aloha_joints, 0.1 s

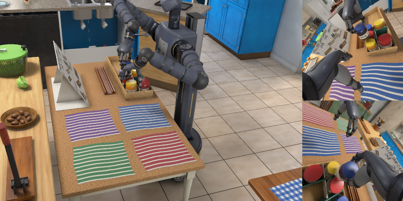R joints 129 14 -102 114 89 -55 66, 406 97 216, 0 0 -100, 75 66 0, 58, tips 15 11 124, 24 83 126, 6 84 125, -10 42 56, -22 41 51. L joints 81 75 -57 103 117 -85 -37, 450 321 212, 0 0 -100, -35 94 0, 96, tips 15 12 123, 21 -106 124, 4 -106 125, -13 -107 122, -28 -104 102. Torso joints 581. Base. Camera 1034 1752 1035, -37 -77 -52, -91 41 5
[1.422, 1.313, -0.995, 1.806, 2.047, -1.492, -0.646, 1.00, 0.015, 0.012, 0.123, 0.021, -0.106, 0.124, 0.004, -0.106, 0.125, -0.013, -0.107, 0.122, -0.028, -0.104, 0.102, 2.244, 0.245, -1.780, 1.995, 1.561, -0.952, 1.150, 0.60, 0.015, 0.011, 0.124, 0.024, 0.083, 0.126, 0.006, 0.084, 0.125, -0.010, 0.042, 0.056, -0.022, 0.041, 0.051, 0.581, 0.000, 0.000, 0.000]

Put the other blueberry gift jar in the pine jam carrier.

[1.421, 1.314, -0.995, 1.808, 2.046, -1.490, -0.646, 1.00, 0.015, 0.012, 0.123, 0.021, -0.106, 0.124, 0.004, -0.106, 0.125, -0.013, -0.107, 0.122, -0.028, -0.104, 0.102, 2.306, 0.279, -1.739, 2.155, 1.556, -0.974, 1.284, 0.45, 0.017, 0.034, 0.121, 0.023, 0.072, 0.125, 0.006, 0.071, 0.123, -0.010, 0.043, 0.056, -0.021, 0.041, 0.051, 0.582, 0.000, 0.000, 0.000]
